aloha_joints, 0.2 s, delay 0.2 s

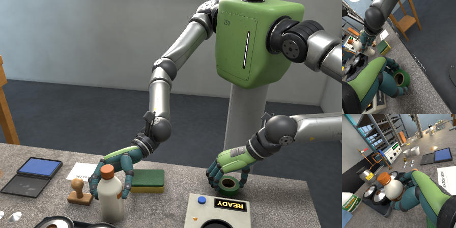R joints 62 -15 -80 45 -11 -44 156, 713 255 74, 51 76 -40, 83 -56 1, 51, tips 15 11 125, 21 76 125, 4 77 125, -12 75 122, -28 89 109. L joints -18 75 3 122 80 -49 -16, 399 332 19, -1 0 -100, -73 68 1, 53, tips 16 -12 125, 21 -79 126, 3 -81 125, -12 -74 122, -28 -76 109. Camera 849 757 580, -45 -74 -50, -85 52 1
[-0.314, 1.315, 0.055, 2.136, 1.392, -0.861, -0.285, 0.55, 0.016, -0.012, 0.125, 0.021, -0.079, 0.126, 0.003, -0.081, 0.125, -0.012, -0.074, 0.122, -0.028, -0.076, 0.109, 1.089, -0.269, -1.401, 0.787, -0.198, -0.769, 2.717, 0.53, 0.015, 0.011, 0.125, 0.021, 0.076, 0.125, 0.004, 0.077, 0.125, -0.012, 0.075, 0.122, -0.028, 0.089, 0.109]

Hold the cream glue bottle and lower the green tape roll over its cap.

[-0.126, 1.346, -0.007, 2.130, 1.454, -0.950, -0.240, 0.40, 0.017, -0.041, 0.119, 0.020, -0.060, 0.122, 0.004, -0.069, 0.123, -0.012, -0.070, 0.121, -0.028, -0.075, 0.109, 1.089, -0.269, -1.400, 0.787, -0.197, -0.769, 2.717, 0.37, 0.017, 0.041, 0.119, 0.020, 0.059, 0.122, 0.004, 0.068, 0.123, -0.012, 0.071, 0.121, -0.028, 0.087, 0.110]
